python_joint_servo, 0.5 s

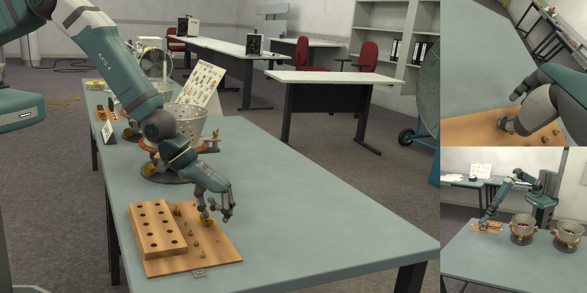R joints -8 56 85 -2 9, 734 116 24, 6 10 -99, 100 2 6, 20, tips 15 23 124, 16 71 125, 6 44 74. Torso joints 640. Base. Camera 1071 -599 459, -40 86 -32, 90 44 5
arm.servo_j([-0.141, 0.979, 1.485, -0.038, 0.152])
arm.gripper.move(0.020)
arm.move_thumb(0.015, 0.023, 0.124)
arm.move_index(0.016, 0.071, 0.125)
arm.move_middle(0.006, 0.044, 0.074)
torso.move(0.640)
base.move(0.000, 0.000, 0.000)

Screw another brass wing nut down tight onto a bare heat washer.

arm.servo_j([-0.106, 0.958, 1.535, -0.067, 0.150])
arm.move_index(0.015, 0.071, 0.125)
